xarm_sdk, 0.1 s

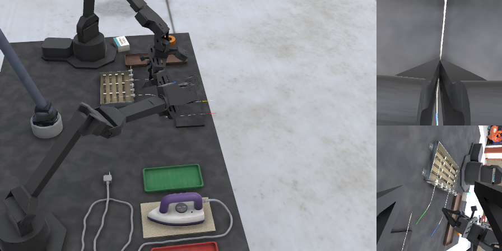R 353 6 149, -65 56 -51, -36 37 86, 66. L 330 274 33, -20 -4 -98, -19 98 0, 0. Camera 511 -1285 1122, -2 76 -64, 100 4 2
right.set_servo_cartesian([353.4, 6.4, 148.8, 121.0, -2.0, -132.3])
right.set_gripper_position(850)
left.set_servo_cartesian([330.3, 273.5, 32.9, -179.9, -11.9, -169.1])
left.set_gripper_position(0)

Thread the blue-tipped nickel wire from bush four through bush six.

right.set_servo_cartesian([348.4, 32.2, 134.2, 116.5, 0.0, -128.8])
left.set_servo_cartesian([354.6, 277.9, 33.4, -179.9, -11.9, -169.0])
